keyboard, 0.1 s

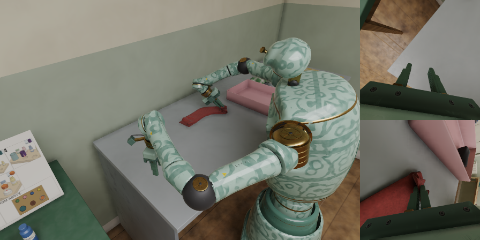R 227 759 1272, 69 72 -9, 71 -70 -10, 5. L -116 649 645, 1 100 0, 32 0 95, 42. Base. Camera 789, -3 56 83, 100 5 0

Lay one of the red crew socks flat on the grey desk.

R> x3
